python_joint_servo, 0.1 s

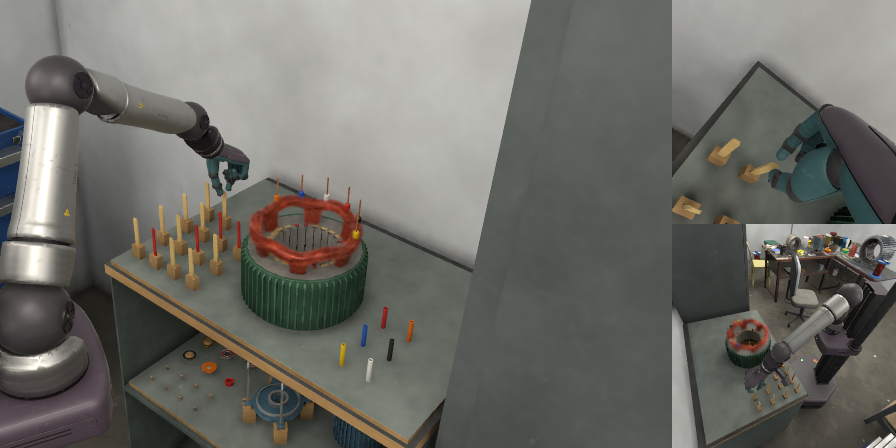R joints -61 41 -25 81 8 25 16, 526 434 121, 0 0 -100, 91 42 0, 4, tips 15 33 125, 16 60 125, 7 44 75, -10 40 66, -22 39 59. Torso joints 638. Base. Camera 18 -918 951, 43 72 -54, 88 -47 7
arm.servo_j([-1.072, 0.719, -0.439, 1.420, 0.139, 0.439, 0.278])
arm.gripper.move(0.004)
arm.move_thumb(0.015, 0.033, 0.125)
arm.move_index(0.016, 0.060, 0.125)
arm.move_middle(0.007, 0.044, 0.075)
arm.move_ring(-0.010, 0.040, 0.066)
arm.move_little(-0.022, 0.039, 0.059)
torso.move(0.638)
base.move(0.000, 0.000, 0.000)

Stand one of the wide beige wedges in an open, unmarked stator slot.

arm.servo_j([-1.071, 0.735, -0.434, 1.431, 0.142, 0.411, 0.281])
arm.gripper.move(0.000)
arm.move_thumb(0.015, 0.039, 0.125)
arm.move_index(0.016, 0.056, 0.125)
arm.move_middle(0.006, 0.044, 0.074)
arm.move_ring(-0.010, 0.041, 0.066)
arm.move_little(-0.021, 0.038, 0.060)
